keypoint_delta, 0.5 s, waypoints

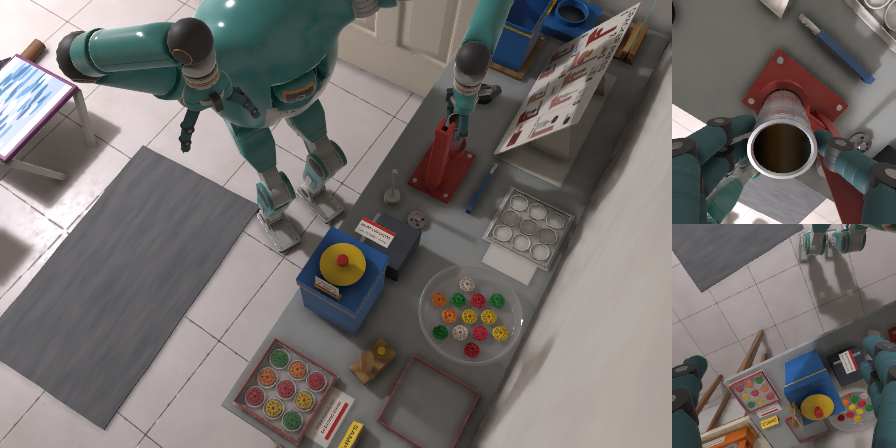R -249 993 695, 0 100 0, 82 0 57, 126, tips 0 -75 146, 12 74 147, -12 74 147. L 262 1263 880, 0 100 0, 5 0 -100, 46, tips 0 32 145, 12 -31 146, -12 -31 147. Base. Camera 1440, -2 90 44, 100 2 0

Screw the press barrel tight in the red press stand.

R500500500 L500500501565499538438499463t500504500i500497500m500497500
